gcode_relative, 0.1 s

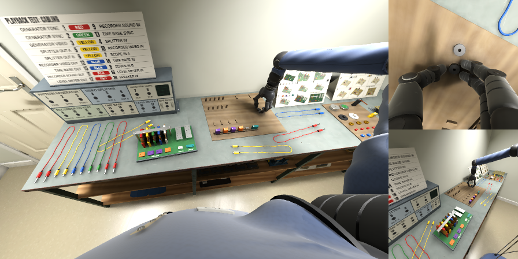R 804 -599 28, 0 0 -100, -93 -36 0, 31, tips 0 -27 176, 15 26 178, -15 26 178. Base. Head -7 52. Camera 131 -18 713, 61 -7 -79, -12 -99 0

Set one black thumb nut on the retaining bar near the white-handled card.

G91 G1 X0.0 Y0.0 Z0.0 A0.0 B0.0 C0.0 S25.8
M100 (thumb) 0.0 3.1 -0.1
M100 (index) 0.0 -3.9 -0.4
M100 (middle) 0.0 -4.5 -0.2
